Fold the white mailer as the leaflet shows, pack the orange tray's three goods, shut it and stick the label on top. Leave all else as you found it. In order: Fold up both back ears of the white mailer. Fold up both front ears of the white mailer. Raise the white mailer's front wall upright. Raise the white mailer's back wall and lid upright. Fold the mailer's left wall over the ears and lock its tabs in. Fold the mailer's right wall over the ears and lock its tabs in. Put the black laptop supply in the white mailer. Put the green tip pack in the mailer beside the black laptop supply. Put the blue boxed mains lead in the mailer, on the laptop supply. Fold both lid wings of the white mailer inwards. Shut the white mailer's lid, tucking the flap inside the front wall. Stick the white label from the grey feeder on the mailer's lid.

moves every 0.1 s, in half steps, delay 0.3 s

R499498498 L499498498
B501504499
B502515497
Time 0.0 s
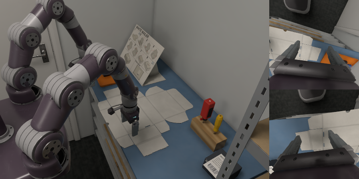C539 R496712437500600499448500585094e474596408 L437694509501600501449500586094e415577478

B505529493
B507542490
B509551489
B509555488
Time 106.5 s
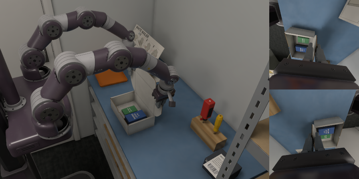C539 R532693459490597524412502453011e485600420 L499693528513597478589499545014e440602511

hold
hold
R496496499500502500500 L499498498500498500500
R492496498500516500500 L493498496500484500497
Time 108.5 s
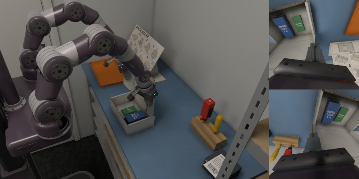C539 R520693461520596519427502569003e470586423 L493694517527596506485498599007e433587497

R480508508519532498500 L494506480491472486500
R474516498524516487505 L482514481500486473500
R466524488526502475505 L470524479509496463500e482502490
R463532483529498466505e487508493 L464530477512502458505e491518494
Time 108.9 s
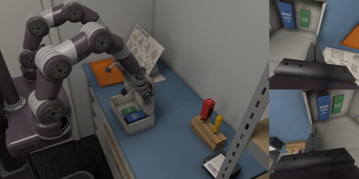C539 R517694464525595518454495589004e467586426 L494694513529595509453506588007e434586494

R462536489530498462505 L470534472511504455505
R468540488530496462500 L472538479511506451500
R472544487530494462500 L473542483513506452500
R476544490530494460500 L477542486515506454505
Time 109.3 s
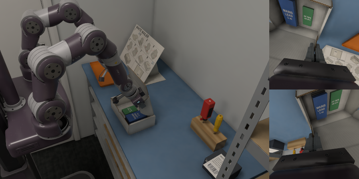C539 R511698462543584533457487589006e463587424 L488698509552584517451513586008e430587491

R479542491528494461500 L480542487517506455505
R481542492525494463505 L484540490516506457505
R485536492520494466500 L485536492515506462500
R491514494506494483500e496548491 L490514498509506486505e499564506
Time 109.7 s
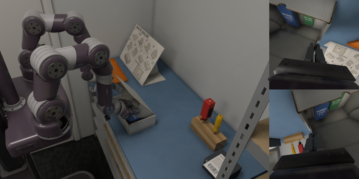C539 R505706459563558551449482584007e466604427 L483706506577559523460518590011e434603491

R499490496489496502500 L496490501504506511500
R505474495479496511500 L499476506502506525500
R505474495476496513519 L500474508504504526515
R505482497 L501482506503502515500
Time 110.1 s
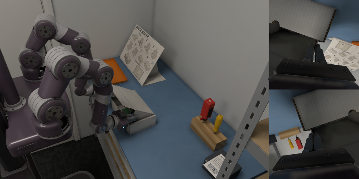C539 R503713458572537559442485580007e467623428 L481713505589537526467515593011e436624492

R500492498 L500492502501502504500
R486490489500500500500 L485488494
R470478479 L465478490
R462472470 L454470485
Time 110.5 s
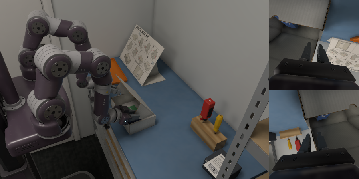C539 R504708457568550554442492581025e466611426 L480709506583551525467508594026e435611492

R464472471 L454472485
R477482482 L473484492
L492494498
L500500500
